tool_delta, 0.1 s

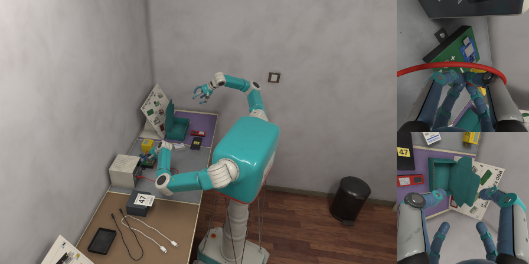R 15 929 1685, -64 74 22, -47 -60 65, 69, tips 0 -42 123, 41 0 123, 0 41 123, -41 0 123. L -292 1229 1418, -52 73 44, -85 -46 -25, 0, tips 0 10 122, 7 0 120, 0 -4 119, -15 0 123. Base. Camera 1319, 1 59 81, 100 -2 0

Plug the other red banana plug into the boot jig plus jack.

R500500500500500500501t500499500i501500500m500501500r500500500 L501495512500500502500t500489493i487500491m500512491r522500488 B500500500
